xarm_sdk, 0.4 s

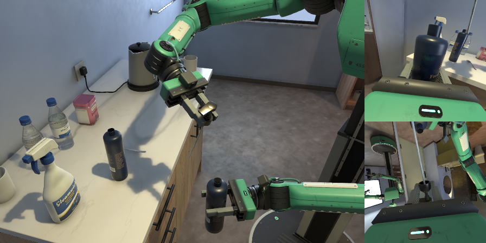R 535 -279 488, 15 90 -42, -99 16 -1, 29. L 553 -244 221, 78 -63 1, -63 -78 -1, 55. Camera 951 36 850, -59 -56 -58, -69 73 0
right.set_servo_cartesian([535.1, -279.5, 487.9, -179.0, 65.4, -98.1])
right.set_gripper_position(225)
left.set_servo_cartesian([553.4, -243.8, 221.1, -39.1, -89.5, -179.7])
left.set_gripper_position(427)

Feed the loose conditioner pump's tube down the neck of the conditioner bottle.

right.set_servo_cartesian([536.1, -234.5, 510.3, -183.6, 81.9, -107.4])
right.set_gripper_position(187)
left.set_servo_cartesian([553.4, -243.6, 221.7, -32.0, -89.5, -186.8])
left.set_gripper_position(383)
